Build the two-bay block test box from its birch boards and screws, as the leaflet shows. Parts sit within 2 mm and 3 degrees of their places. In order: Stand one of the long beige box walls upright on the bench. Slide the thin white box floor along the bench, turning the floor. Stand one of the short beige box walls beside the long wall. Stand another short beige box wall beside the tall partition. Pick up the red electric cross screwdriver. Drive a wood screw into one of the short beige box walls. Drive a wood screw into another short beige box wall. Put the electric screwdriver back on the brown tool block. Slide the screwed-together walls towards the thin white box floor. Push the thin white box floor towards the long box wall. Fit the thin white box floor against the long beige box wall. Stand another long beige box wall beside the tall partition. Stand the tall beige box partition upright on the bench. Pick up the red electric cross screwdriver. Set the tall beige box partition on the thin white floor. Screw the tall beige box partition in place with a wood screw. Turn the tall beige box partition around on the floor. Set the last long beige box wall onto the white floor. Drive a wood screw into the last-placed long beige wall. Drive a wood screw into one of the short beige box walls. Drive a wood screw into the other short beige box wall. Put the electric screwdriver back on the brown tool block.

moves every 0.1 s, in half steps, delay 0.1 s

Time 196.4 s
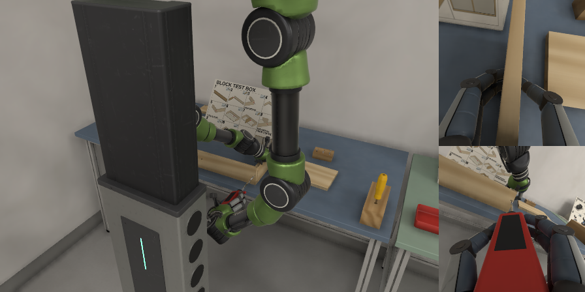C530 R515714520551505586576450458035t500474644i512526646m488526646e542636432 L554721590529576558589502454008t500511644i512486646m488486647e468627522

hold
hold
L495498496
L495500496
L497504497
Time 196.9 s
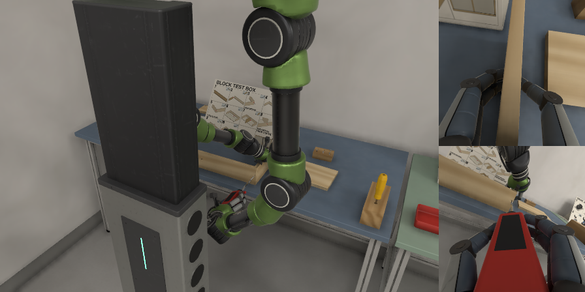C530 R515714520551505586576450458035t500474644i512526646m488526646e542636432 L554720590529576558588503453008t500512644i512486646m488487647e467628521

L497508497
L495508496
L495510496
hold
hold
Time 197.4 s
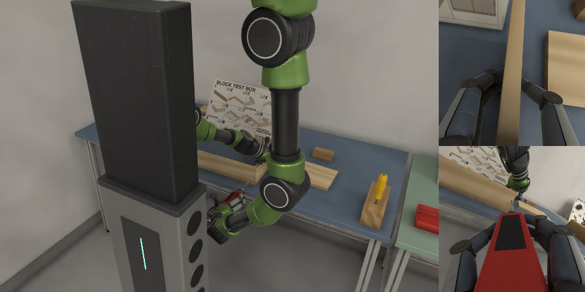C530 R514714520551505586575450458035t500474644i512526646m488526646e542635432 L554721590529576558588502453008t500511644i512486646m488486647e468627522

hold
R501500503
hold
R502500505
R502500505
R503500508
R503500508
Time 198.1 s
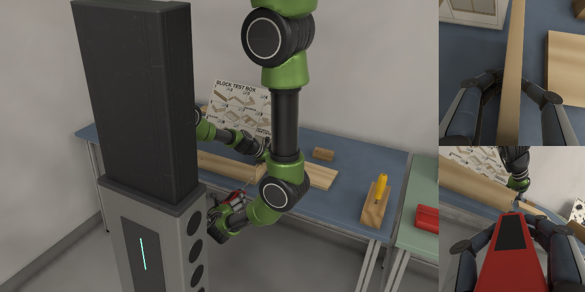C530 R515714520551505586575450458035t500474644i512526646m488526646e542636432 L554721590529576558588502453008t500511644i512486646m488486647e468627522

R505500509
R505500509
R507500510
R506500511
R506500511
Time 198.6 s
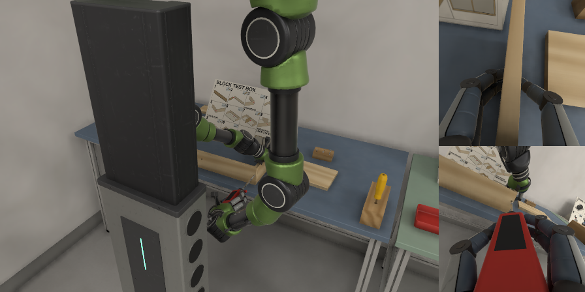C530 R516715522551505586575450458035t500474644i512526646m488526646e541636432 L554721590529576558588502453008t500511644i512486646m488486647e468627522

R506500511
R506500511
R506500511
R506500511
R506500511
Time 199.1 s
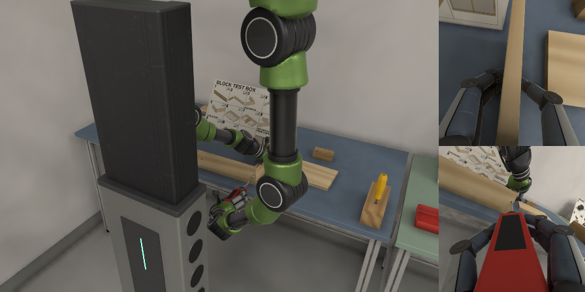C530 R517715525551505586576450458035t500474644i512526646m488526646e540636432 L554721590529576558588502453008t500511644i512486646m488486647e468627522

R507498510
R505500509
R504500506
R502500505
hold
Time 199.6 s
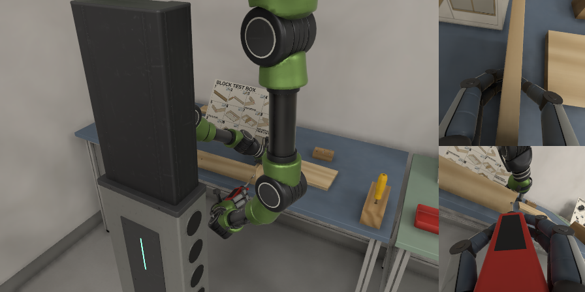C530 R517715526551505586575450458035t500474644i512526646m488526646e539636432 L554721590529576558588502453008t500511644i512486646m488486647e468627522

hold
L494510495
L494510495504500495500
R502498505 L493510492
L493510492504500495500
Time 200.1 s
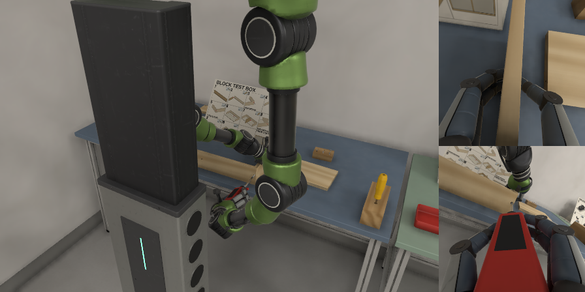C530 R517715526551505586576450458035t500474644i512526646m488526646e539636432 L554721590529576558588502453008t500511644i512486646m488486647e468627522

R504498506 L493510490502500495500
L492510490503502493500
L492510488503502493500
R503498508 L491510487503502493500
hold
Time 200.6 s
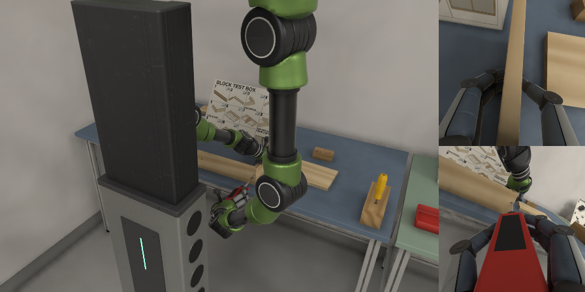C530 R518715526551505586575450458035t500474644i512526645m488526646e539636432 L554721590531576557588499453008t500511644i512486646m488486647e468627522

L491510485502500495500
R503498508
R503496508
R502496510 L489510486504502495500
hold
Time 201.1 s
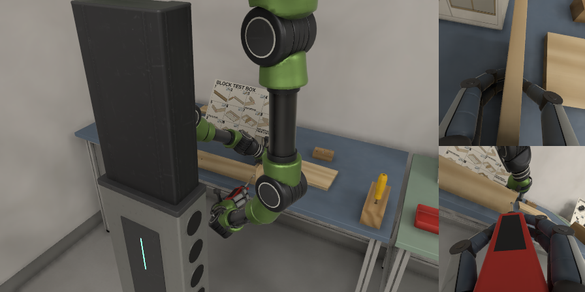C530 R518714526551505586575450458035t500474644i512526645m488526646e539636432 L554721590531576557589499454008t500511644i512486646m488486647e468627522

R504496511
hold
hold
L490510484
hold
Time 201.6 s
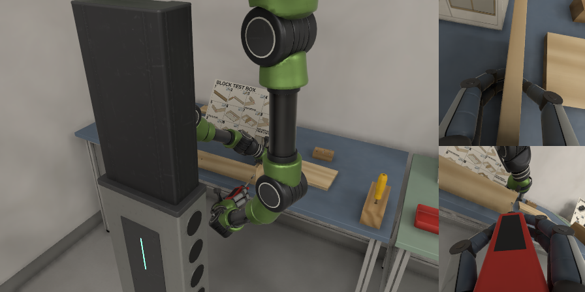C530 R518714527551505586575450458035t500474644i512526645m488526646e539636432 L554721590531576557589498453008t500511644i512487646m488486647e468627522

hold
R502498510
hold
hold
R503496508
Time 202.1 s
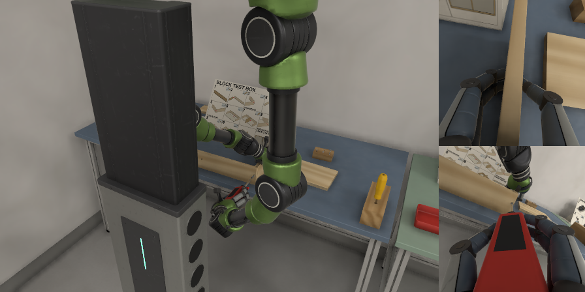C530 R518714527551505586575449458035t500474644i512526645m488526646e539636432 L554721590531576557589499454008t500511644i512487646m488486647e468627522

hold
hold
hold
R504498511 L488512483
L487512481
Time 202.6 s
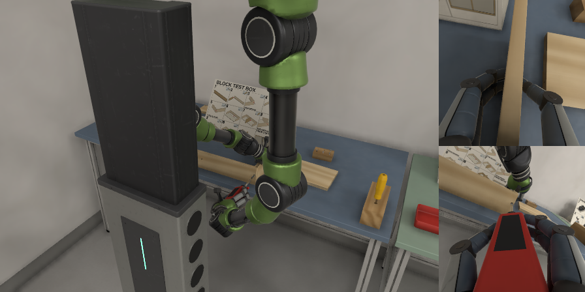C530 R518714527551505586575449458035t500474644i512526645m488526646e539636432 L554721590531576557589499454008t500511644i512487646m488486647e468627522

R505498513 L487514481
R507498514 L486516478
R506498516t500540478i500467487 L484518477
R506496516 L483520475
R507496519
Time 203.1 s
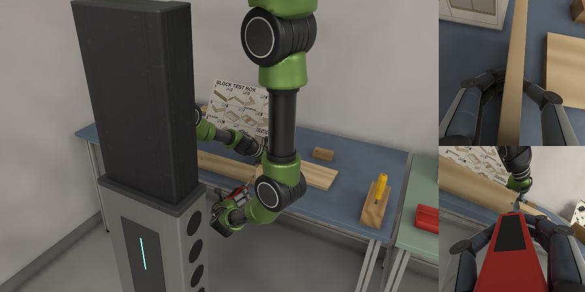C530 R518715527551505586575449458035t500474644i512526645m488526646e539636432 L554721590531576557589499454008t500511644i512487646m488486647e468627523

L481520474
L481522474
R506496516501500503500
R506496516
R508496517
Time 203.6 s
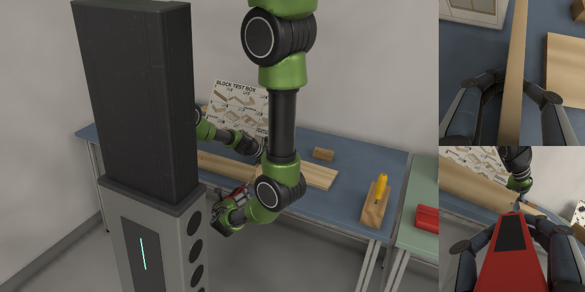C530 R519715528551505586575449458035t500474644i512526645m488526646e539636432 L554721590531576557589499454008t500511644i512487646m488486647e469626523

hold
R505496518
R505496518
hold
R505496518
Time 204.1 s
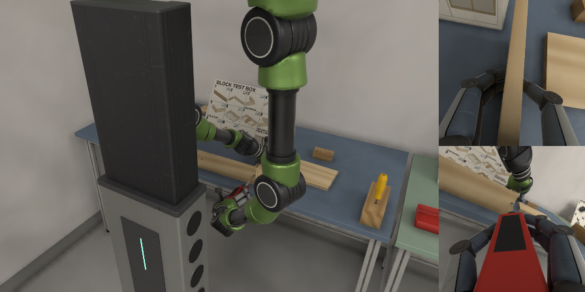C530 R519715528551505586575449458035t500474644i512526645m488526646e539636432 L554721590531576557589499454008t500511644i512487646m488486647e469626523

hold
R505498518
hold
R507496519
hold
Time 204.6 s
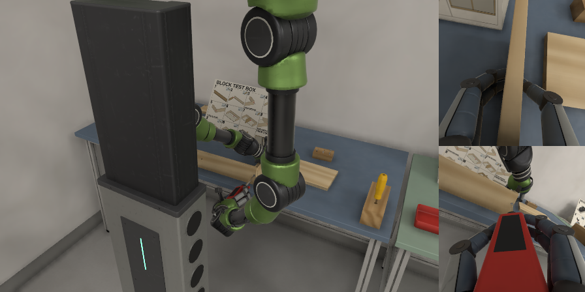C530 R519715528551505586575449458035t500474644i512526645m488526646e538636432 L554721590531576557589499454008t500511644i512487646m488486647e469626523

hold
hold
R505496518
hold
R505496518
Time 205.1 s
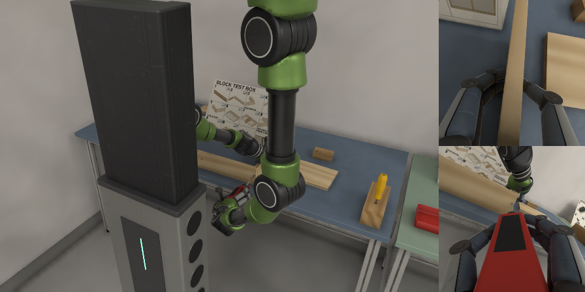C530 R519715529551505586575449458035t500474644i512526645m488526646e538636432 L554721590531576557589499454008t500511644i512487646m488486647e469626523

R507496519
hold
hold
hold
hold
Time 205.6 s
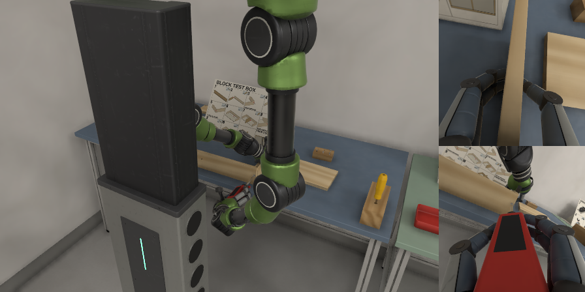C530 R520715529551505586575449458035t500474644i512526645m488526646e538636432 L554721590531576557589499454008t500511644i512487646m488486647e469626523

R505496518
L482522472
R504498520 L480522471
hold
R506496520
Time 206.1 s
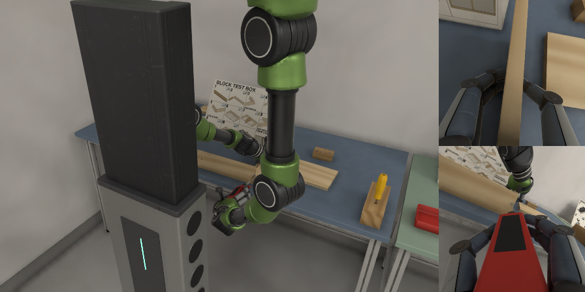C530 R520715529551504586575448458035t500474644i512526645m488526646e538636432 L554721590531576557589499454008t500511644i512487646m488486647e469627523

hold
R506496520
hold
R506496520
hold
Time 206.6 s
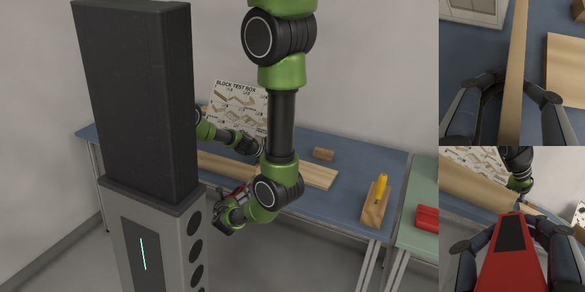C530 R520715530551504586575448458035t500474644i512526645m488526646e538636432 L554721590531576557589499454008t500511644i512487646m488486647e469627523

R506496520
hold
R505496522
hold
hold
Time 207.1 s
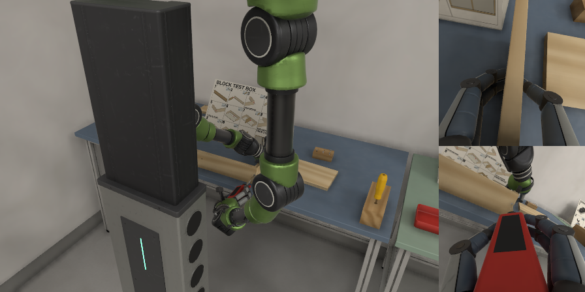C530 R520715530551504586575448458035t500474644i512526645m488526646e537636433 L554721590531576557589499454008t500511644i512487646m488486647e469627523

hold
R505494522
hold
R505496522
R507496523
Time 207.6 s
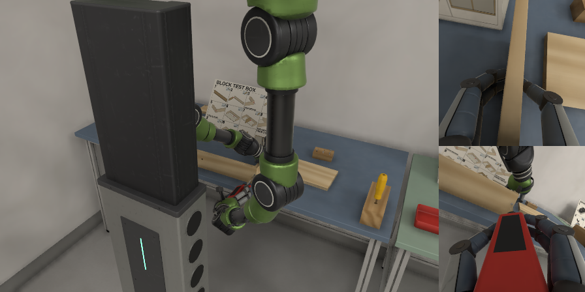C530 R520715530551504586575448458035t500474644i512526645m488527646e537636433 L554721590531576557589499454008t500511644i512487646m488486647e469626523

hold
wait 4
L478522470
R505494524
hold
R505492524
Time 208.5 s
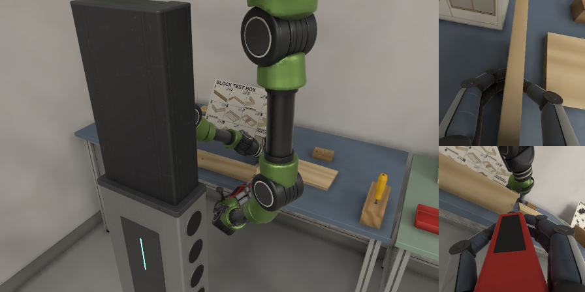C530 R520715530551504586574447459035t500474644i512526645m488527646e537636433 L554721590531576557589499454008t500511644i512487646m488486647e469627523

L476522470
R506492525
hold
hold
R506494527
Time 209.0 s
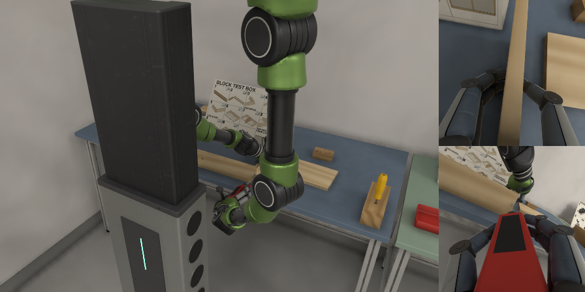C530 R520715530551504586574447459035t500474644i512526645m488527646e537636432 L554721590531576557589499454008t500511644i512487646m488486647e468627523

hold
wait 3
L478520470
R506494525 L479518473
R505494522502500505500 L480516476
R506496520 L483514479502502496500
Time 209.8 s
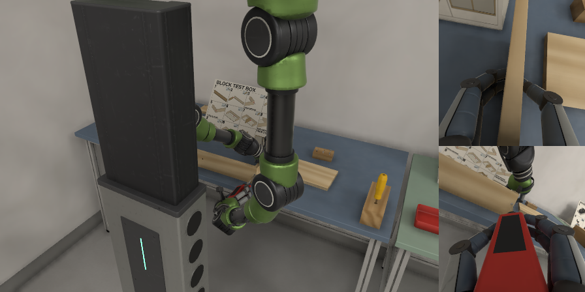C530 R520715530551504586574447459035t500474644i512526645m488527646e537636433 L554721590531576557589499454008t500511644i512487646m488486647e468627523

R505496518500500504500 L486510483
R502496514 L489506486
R502496510500502504500 L491504487501502498500
R501498507 L492500490
R500498504501500503500 L493500490501500498500
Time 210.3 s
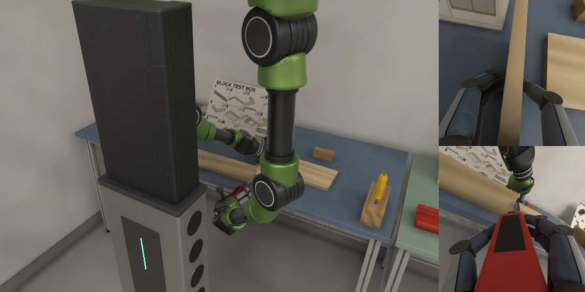C530 R521715530551504586574447459035t500474644i512526645m488527646e537636433 L554721590530577557589499454008t500511644i512487646m488486647e468627522

R498498499 L493498490
R494498493 L493498490
R491498485 Lt500470481i500524488m500526487
R485498476499500502500 L494498493t500489495i500509497m500510497
R481500465 Lt500501500i500499500m500499500
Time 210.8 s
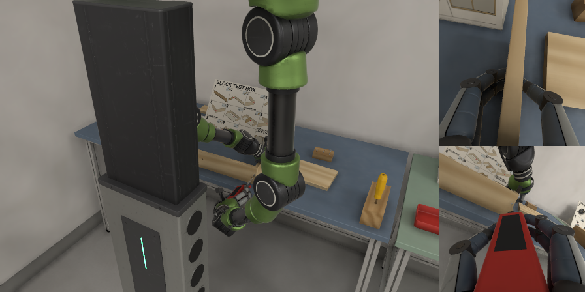C530 R520715529550504586574447459035t500474644i512526646m488526646e538636432 L554721590530576557589499454009t500512645i512486646m488486647e467627521

R478500462 Lt500502500i500498500m500498500
R479500460 Lt500502500i500497500m500497500
R481500465 Lt500503500i500496500m500497500
R484500473 Lt500511500i500490500m500491499
R490498484 Li500492500
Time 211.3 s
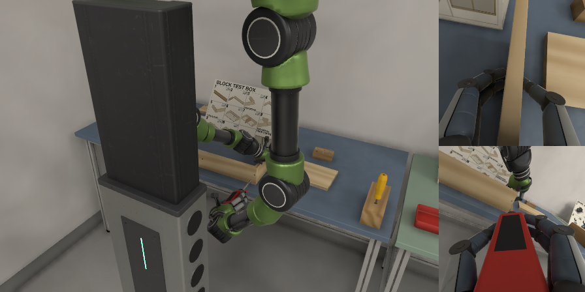C530 R515715521550504586574447459035t500474644i512526646m488526646e541636432 L554720590530576557589499454021t500518645i512480647m488480647e467628521

R495498491
Lm500498500
hold
hold
L494486493
L492470488
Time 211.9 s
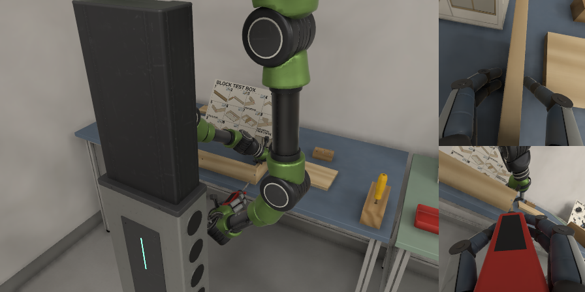C530 R515715520550504586574447459035t500474644i512526646m488526646e542636433 L554720590530576557589499454034t500526645i512475647m488475647e466628521

L489448480
L485428476
L482410472
L481398469
L481394469
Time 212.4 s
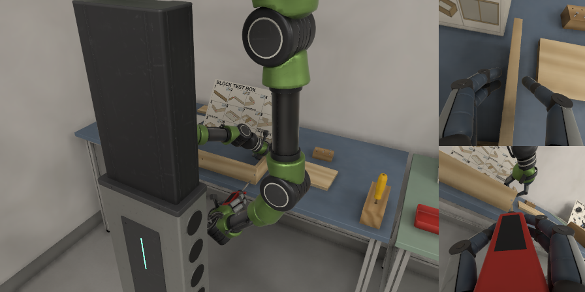C530 R515715520550504586574447459035t500474644i512526646m488526646e542636433 L551707585531576557589499454034t500526645i512475647m488475647e454634510

L483398470
L485412476
L489432482
L492458490
hold
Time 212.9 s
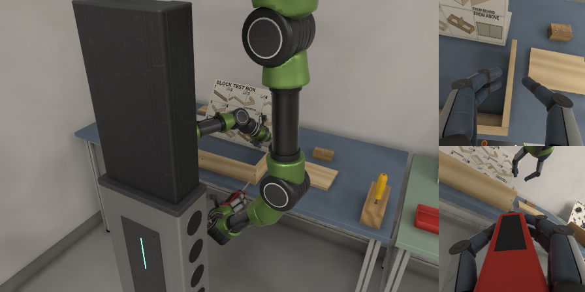C530 R515715520550504586574447459035t500474644i512526646m488526646e542636433 L548688580531576557589499454034t500526645i512475647m488475647e447636504

hold
hold
R514492498502508505500 L494492489
R533486495505518509500 L487486475
R558478493509528515500 L477476459
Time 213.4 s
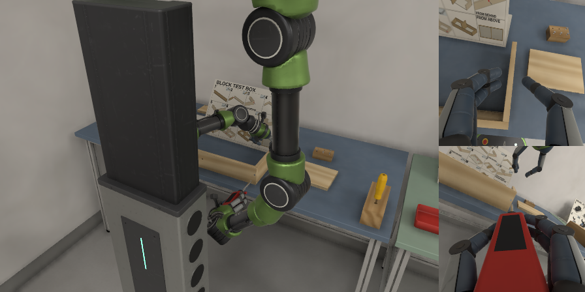C530 R517714520554504584574450455035t500474644i512526646m488526646e542635432 L547686578531576557589499454034t500526645i512475647m488475647e445636503

R577470491513538519500 L469472451
R597464489517546525500 L467468446
R611458488518552528500 L469468447
R619456488519556531500 L473472453
R622454487519558531500 L475478463
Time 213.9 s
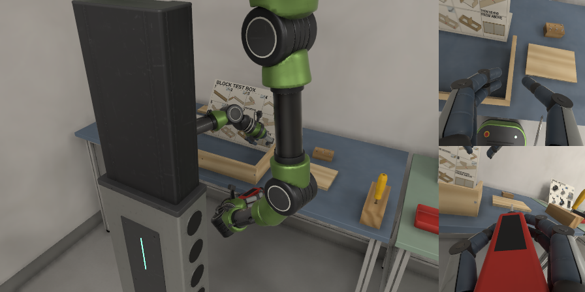C530 R539707518578508563562469428035t500474644i512526646m488526646e545634425 L541679568531576557589499454034t500526645i512475647m488475647e436636496

R622452487521558531500 L485486476
R622452487522558530500
R622452487522558530500
R622452487520558529500
R614454490518554528500
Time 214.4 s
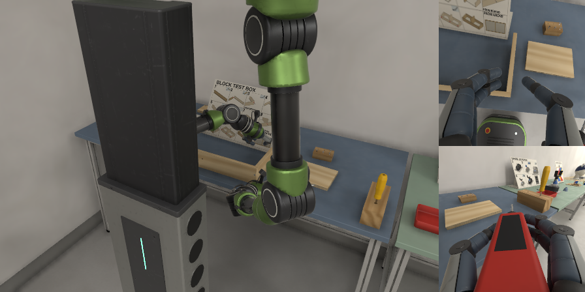C530 R566698515594522527529492405035t500474644i512526646m488526646e539633416 L540678565531576557589499454034t500526645i512475647m488475647e434636494

R603458490517548525500
R582466493515540520500
R562474495510530516500
R537482497
R516490498503508503500
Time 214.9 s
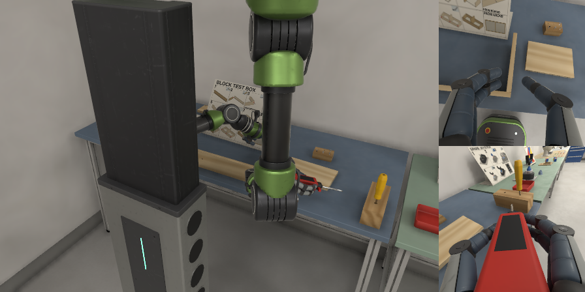C530 R584692513594535503502504400035t500474644i512526646m488526646e531633417 L540678565531576557589499454034t500526645i512475647m488475647e434636494

hold
hold
hold
hold
B505502500
B514507500
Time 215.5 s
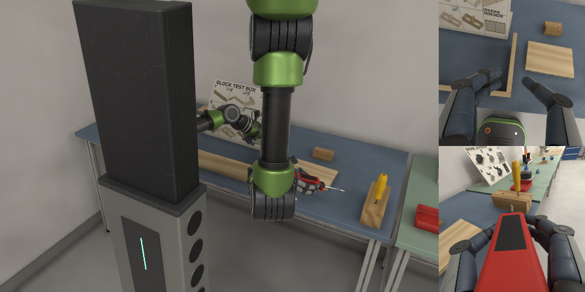C530 R584692513594535502500504400035t500474644i512526646m488526646e531634418 L540678565531576557589499454034t500526645i512475647m488475647e434636495

R499498502 B525512501
B535516501
B543520502
B550524502
B555526502
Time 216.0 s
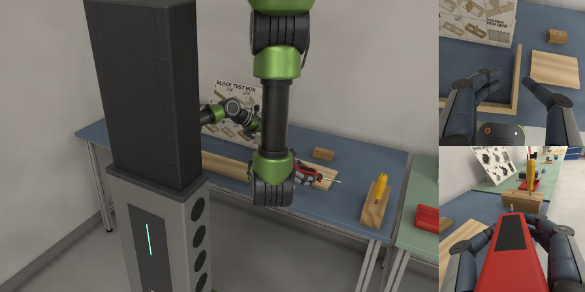C530 R586691532594535503501504400035t500474644i512526646m488526646e533634440 L541678584531576558589499454034t500526645i512475647m488475647e435636517

B558527501
B559528502
B558528502
B556526502
B552524501
